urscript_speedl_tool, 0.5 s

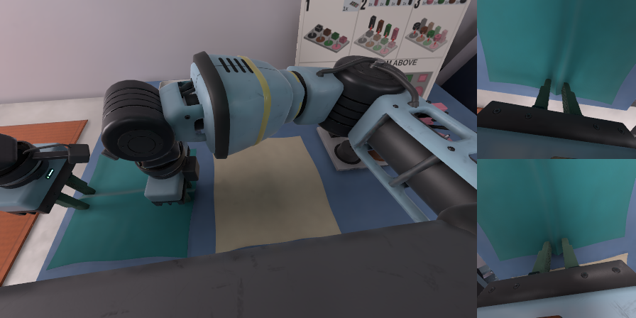R -117 350 144, -1 100 0, -7 0 100, 22. L -332 350 129, -1 100 0, 7 0 -100, 23. Base. Camera 364, 0 84 55, 100 0 0

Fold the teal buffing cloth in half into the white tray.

speedl(in_tool([0.000, 0.001, 0.001, 0.00, 0.00, 0.00]), a=5) # right
rq_move(236) # right
speedl(in_tool([0.001, -0.001, 0.002, 0.01, 0.00, 0.01]), a=5) # left
rq_move(236) # left
set_base([0.000, 0.000, 0.000])
